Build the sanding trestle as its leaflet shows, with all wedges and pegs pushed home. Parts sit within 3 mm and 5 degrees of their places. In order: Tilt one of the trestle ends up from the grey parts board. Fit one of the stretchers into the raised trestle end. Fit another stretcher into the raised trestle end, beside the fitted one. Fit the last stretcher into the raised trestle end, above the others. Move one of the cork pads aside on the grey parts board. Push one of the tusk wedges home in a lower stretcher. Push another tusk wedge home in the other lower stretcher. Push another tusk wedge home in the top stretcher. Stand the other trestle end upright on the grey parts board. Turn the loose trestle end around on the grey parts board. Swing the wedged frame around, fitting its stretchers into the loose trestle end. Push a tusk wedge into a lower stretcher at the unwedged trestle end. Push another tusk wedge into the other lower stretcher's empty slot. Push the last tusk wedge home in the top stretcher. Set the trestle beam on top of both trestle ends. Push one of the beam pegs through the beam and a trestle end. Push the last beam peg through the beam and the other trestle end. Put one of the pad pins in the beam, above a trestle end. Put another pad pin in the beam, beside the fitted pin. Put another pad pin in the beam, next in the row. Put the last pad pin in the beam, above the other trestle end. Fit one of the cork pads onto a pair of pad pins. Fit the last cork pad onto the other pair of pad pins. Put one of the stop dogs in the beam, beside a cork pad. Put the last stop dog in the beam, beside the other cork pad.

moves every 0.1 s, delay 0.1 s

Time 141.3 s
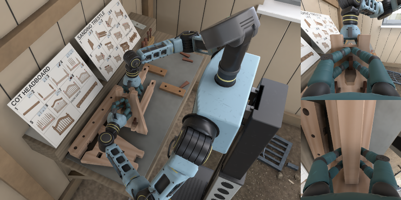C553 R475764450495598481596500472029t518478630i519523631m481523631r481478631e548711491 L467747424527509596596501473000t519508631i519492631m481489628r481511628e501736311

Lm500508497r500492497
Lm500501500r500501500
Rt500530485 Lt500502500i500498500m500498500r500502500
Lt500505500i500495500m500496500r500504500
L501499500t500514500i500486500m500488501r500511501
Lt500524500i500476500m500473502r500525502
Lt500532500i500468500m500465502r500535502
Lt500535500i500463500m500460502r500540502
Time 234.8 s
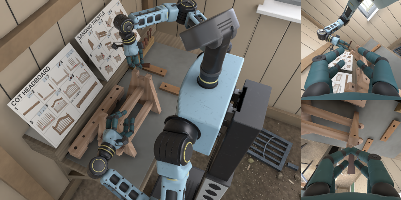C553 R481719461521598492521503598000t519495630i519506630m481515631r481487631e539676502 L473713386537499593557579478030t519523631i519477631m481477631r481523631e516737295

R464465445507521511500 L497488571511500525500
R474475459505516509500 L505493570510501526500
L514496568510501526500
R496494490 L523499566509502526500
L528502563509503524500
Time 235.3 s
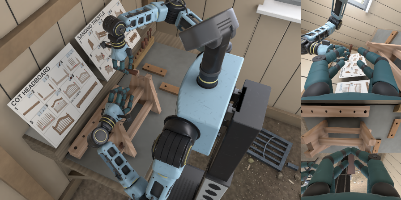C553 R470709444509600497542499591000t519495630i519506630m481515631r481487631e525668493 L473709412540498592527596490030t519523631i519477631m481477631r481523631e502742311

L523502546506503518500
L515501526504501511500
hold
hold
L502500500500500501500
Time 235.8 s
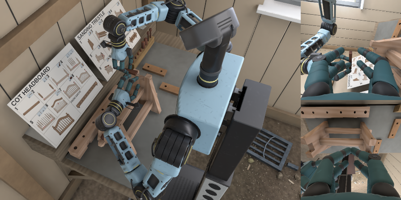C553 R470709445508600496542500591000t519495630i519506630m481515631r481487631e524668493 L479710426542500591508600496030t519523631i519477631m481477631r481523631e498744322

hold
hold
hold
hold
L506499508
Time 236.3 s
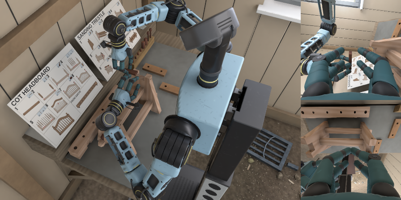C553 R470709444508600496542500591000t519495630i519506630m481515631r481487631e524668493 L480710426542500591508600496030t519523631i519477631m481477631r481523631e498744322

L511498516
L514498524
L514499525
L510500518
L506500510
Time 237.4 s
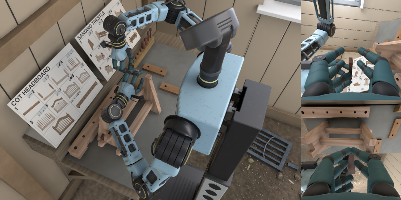C553 R470709444508600496542500591000t519495630i519506630m481515631r481487631e524668493 L484710435542500591508600496030t519523631i519477631m481477631r481523631e498744328

Lt500485500i500509501m500510500r500490500
Lm500517494r500483494
Li500510500m500517494r500483494
Li500509499m500517493r500483493
Lm500516492r500484492
hold
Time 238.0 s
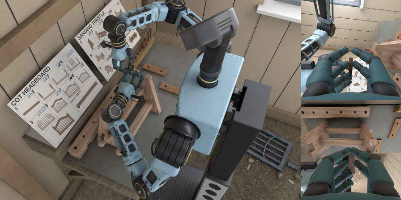C553 R470709444508600496542500591000t519495630i519506630m481515631r481487631e524668493 L484710435542500591508600496003t519508631i519489631m481489628r481510628e498744328

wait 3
Rt500504497i500492495m500488495r500512495
Rt500496500i500502499m500496498r500504498
Rt500487501i500512501m500504500r500494500
Rt500485501i500516501m500507500r500491500
Rm500507500r500491500
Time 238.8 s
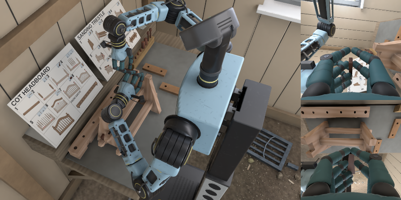C553 R470709444508600496542500591003t519490630i519509630m481516631r481485631e524668493 L484710435542500591508600496000t519508631i519492631m481489628r481510628e498744328

Rr500495500
Rm500502500
hold
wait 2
R499490500499501500500
R497473501496503501500
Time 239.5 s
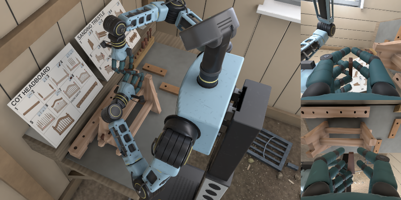C553 R470709444508600496542500591028t519478631i519522631m481522631r481478631e524668493 L484710435542500591508600496000t519508631i519492631m481489628r481510628e498744328

R495465501491506502500 L500502495500501499500
R494470502486510502500 L499505489499501495500
R494481502482513503500 L496500479497502490500
R494489502480515503500 L492487469495503483500
R494492502479516503500 L487476462493504479500
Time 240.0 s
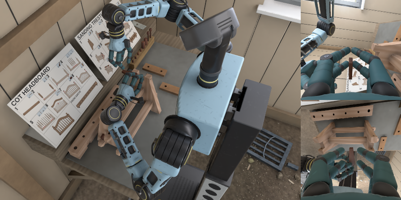C553 R467699445505598481551514585028t519478631i519522631m481522631r481477631e528667495 L483710431543499590514599495000t519508631i519492631m481489628r481510628e498744324

R494494502479516503500 L481471458492504477500
R494494501479516503500 L475474456491503476500
R495494501479516504500 L468479456490502476500
R495494502478516504500 L462484456489502476500
R495494502478516504500 L458488457488501476500
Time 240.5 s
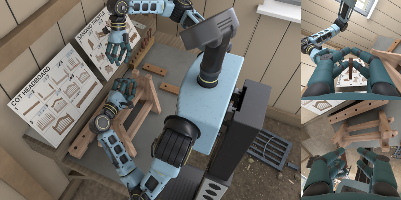C553 R464696445493589454567538564028t519478631i519522631m481522631r481477631e535673500 L474701415545496589543589483000t519508631i519492631m481489628r481510628e493741316

R495494502478516503500 L456491458488501476500
R494494503478516502500 L455492458488500476500
R495494505478516501500 L456496458488500476500
R495493506477515501500 L459500460489500476500
R496492509477514500500 L465508463489501476500
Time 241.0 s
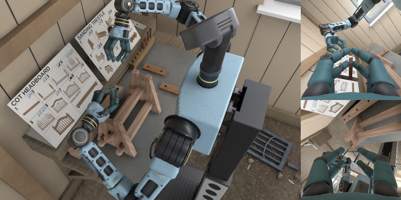C553 R462694446479572434576555535028t519478631i519522631m481522631r481477631e544679504 L457699399545496589568567469000t519508631i519492631m481489628r481510628e487736309

R496491512476513498500 L471517467490501475500
R496491515476512497500 L478528470490502475500
R496491516476511496500 L485539474491502475500
R497491517476510495500 L491549477492502475500
R497490517476510495500 L497556480492502475500
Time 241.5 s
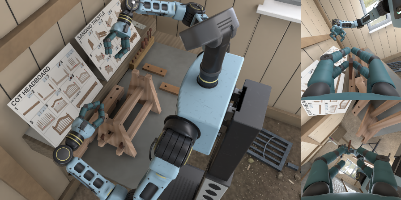C553 R459690450468549419581558503028t519478631i519522631m481522631r481477631e551684506 L447708387545492589584537461000t519508631i519492631m481489628r481510628e488734304

R497490517475510495500e514507502 L501561484493503474500
R497490517475510495500e512509501 L504564487493503475500
R496490518475511495500e512508501 L508558496494503479500
R496491518476511494500 L512545509495502486500
R497491518476510494500 L513529516497501492500
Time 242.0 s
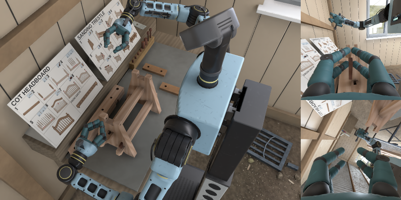C553 R458686456460526412583550477028t519478631i519522631m481522631r481477631e555687506 L447729382544485589590507456000t519508631i519492631m481489628r481510628e493736303

R497490518476510495500 L510515515
R498491518475510495500 L507507509
R498491518475510495500
R498493519475509495500
R498494522475508495500
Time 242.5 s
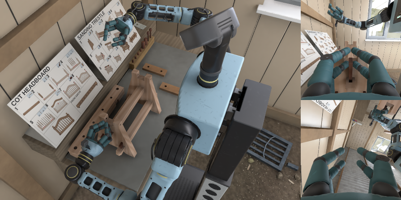C553 R456682465448498415581529450028t519478631i519522631m481522631r481477631e561691506 L450736387544484589590499456000t519508631i519492631m481489628r481510628e495738305

R498496524475507495500
R499497527474506495500
R500499529474505495500
R500500531473505496500
R501501531473505496500
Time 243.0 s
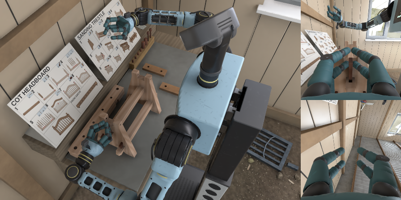C553 R455680474440477423578507438028t519478631i519522631m481522631r481477631e564694506 L450737387544485589590499456000t519508631i519492631m481489628r481510628e495738305

R501501532473504496500
R501501532474504496500
R501501532474504496500
R501501527478503497500
R501501517485502498500
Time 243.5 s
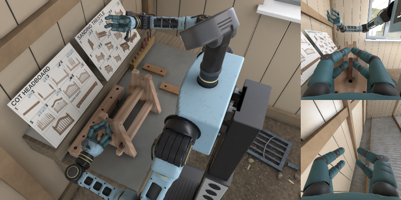C553 R454680487434456439574479436028t519478631i519522631m481522631r481477631e565699504 L450736387544485589590499456000t519508631i519492631m481489628r481510628e495738305

hold
hold
hold
hold
R501499509492502499500
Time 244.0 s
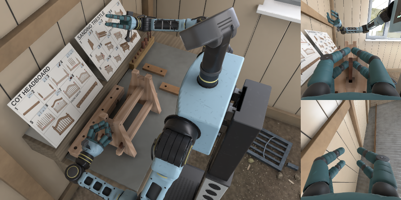C553 R454680492432450446572469438028t519478631i519522631m481522631r481477631e566701504 L450736387544485589590499456000t519508631i519492631m481489628r481510628e495738305

R501500519485503497500
R501501527478503496500
R501501530475503496500
R501502531474504496500
R501502532473504496500e505505498
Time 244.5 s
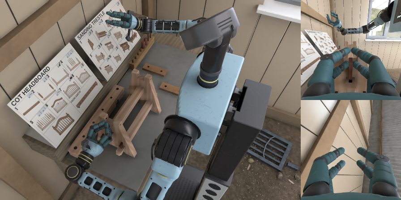C553 R454681500429442460569453444028t519478631i519522631m481522631r481477631e567703503 L450736387544485589590499456000t519508631i519492631m481489628r481510628e495738305

R503504532473504497500e505505498
R504506532473504498500
R505510533473504499500
R506513533473504500500
R508516534473505501500
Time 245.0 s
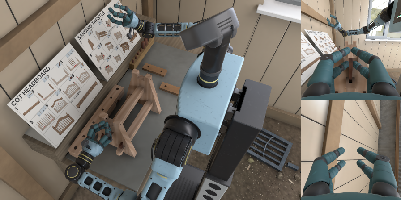C553 R455682512425436483564435460028t519478631i519522631m481522631r481477631e569704502 L450736387544485589590499456000t519508631i519492631m481489628r481510628e495738305

R509518534473505502500
R510520534473505503500
R511521534474505503500
R511522534474505504500
R511522534473505504500
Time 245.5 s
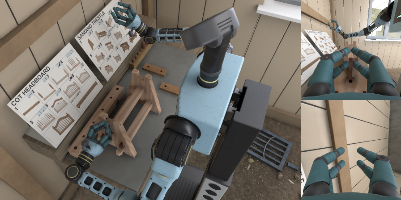C553 R458689527426434511564426481028t519478631i519522631m481522631r481477631e571709500 L450736387544485589590499456000t519508631i519492631m481489628r481510628e495738305

R511522534473505504500e500510495
R510522534473504503500
R511521534473505503500
R511520534473505503500
R511521534473505503500
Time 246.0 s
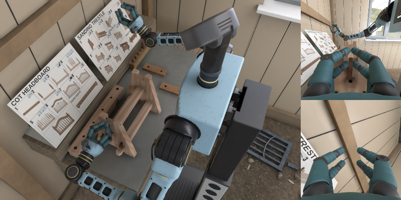C553 R462698541430439538567426504028t519478631i519522631m481522631r481477631e571713498 L450736387544485589590499456000t519508631i519492631m481489628r481510628e495738305

R511520534474505504500
R511522533474505504500
R513522532474506505500
R515524529474507505500
R517526526474508506500
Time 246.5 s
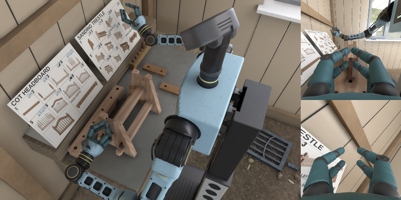C553 R466708557437456563572435526028t519478631i519522631m481522631r481477631e572716496 L450737387544485589590499456000t519508631i519492631m481489628r481510628e495738305

R519528523475510507500
R520529521476511508500e498510493
R522530518477513508500
R523531517478513508500
R524531516478514508500
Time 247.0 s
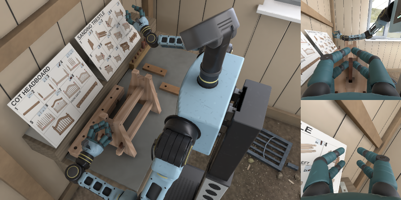C553 R473718565448472581580451534028t519478631i519522631m481522631r481477631e572719494 L450736387544485589590499456000t519508631i519492631m481489628r481510628e495738305

R524531515478514509500
R524531515478514509500
R524531515478513509500
R523532515477513508500
R524531516478513508500
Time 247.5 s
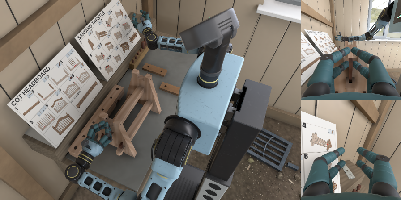C553 R482731572466493594591471531028t519478631i519522631m481522631r481477631e571723490 L450736387544485589590499456000t519508631i519492631m481489628r481510628e495738305

R524531516478514508500
R524531516478514509500
R524531516478514509500e490500500
R523531517478513509500e487502498
R520533521480511508500e480506494
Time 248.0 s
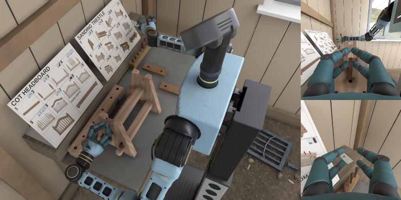C553 R492744579482519597597489520028t519478631i519522631m481522631r481477631e568725489 L450736387544485589590499456000t519508631i519492631m481489628r481510628e495738305

R517535523484509506500e473509490
R511527517489506504500
R506517509
hold
hold
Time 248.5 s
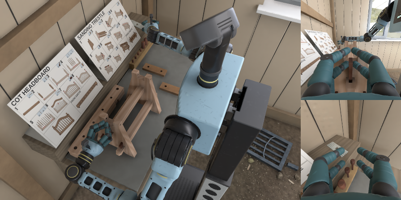C553 R498757587491537592600500509028t519478631i519522631m481522631r481477631e561728486 L450737387544485589590499456000t519508631i519492631m481489628r481510628e495738305

hold
hold
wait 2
R500498500
hold
hold
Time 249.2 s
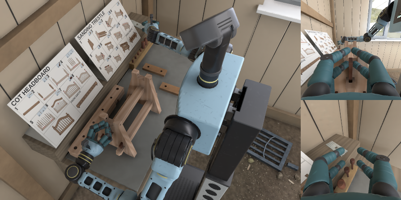C553 R498757587491538592600500509028t519478631i519522631m481522631r481477631e560727486 L450736387544485589590499456000t519508631i519492631m481489628r481510628e495738305

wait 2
Re491507491
Re484513483
Re477517476
R501499499e472516474
Re469514473
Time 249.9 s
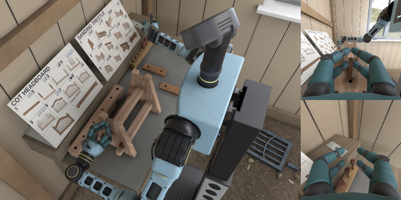C553 R498756587491538592600501509028t519478631i519522631m481522631r481477631e557730483 L450736387544485589590499456000t519508631i519492631m481489628r481510628e495738305

R502500498e471510476
Re479505483
hold
hold
hold
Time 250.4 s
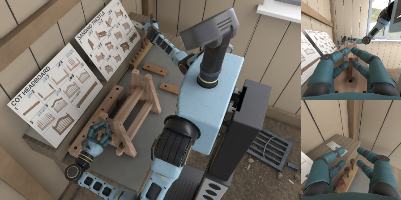C553 R498756587491538592600500510028t519478631i519522631m481522631r481477631e548734474 L450736387544485589590499456000t519508631i519492631m481489628r481510628e495738305

hold
R501501501
R503509507500501500500 L500500498504500499500
R504518514 L500500497507500497500
R504525520 L500500497510499496500
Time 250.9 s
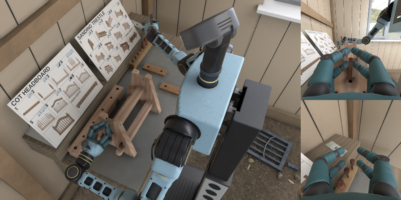C553 R498758588492537592600500509028t519478631i519522631m481522631r481477631e547734475 L450736387544483588590499456000t519508631i519492631m481489628r481510628e495738305

R502525521 L500500497511499496500
R500519515500500500500 L500500498
R500511508 L500500498505500498500
hold
hold
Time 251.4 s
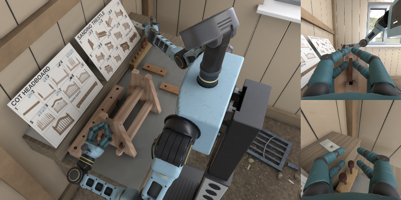C553 R498766595492537592600500508028t519478631i519522631m481522631r481477631e543727481 L450736386542471586590500456000t519508631i519492631m481489628r481510628e496740309

hold
hold
R501499500
hold
hold
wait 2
